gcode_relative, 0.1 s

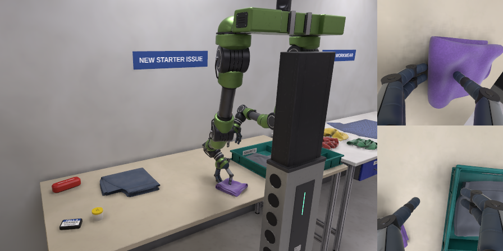R 561 -213 162, 14 0 -99, 18 -98 2, 79, tips 0 -49 146, 12 47 147, -12 47 147. L 344 18 24, -24 -7 -97, -93 -27 25, 50, tips 0 34 145, 12 -33 147, -12 -33 147. Base. Camera -831 976 815, 82 -49 -28, -51 -86 0

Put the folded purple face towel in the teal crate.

T1 G91 G1 X0.0 Y0.0 Z0.0 A0.0 B0.0 C0.0 S79.1
T2 G91 G1 X-1.4 Y-0.3 Z-0.7 A-0.4 B1.3 C0.0 S41.5
T2 M100 (index) 0.0 1.1 -0.1
T2 M100 (middle) 0.0 1.0 -0.1
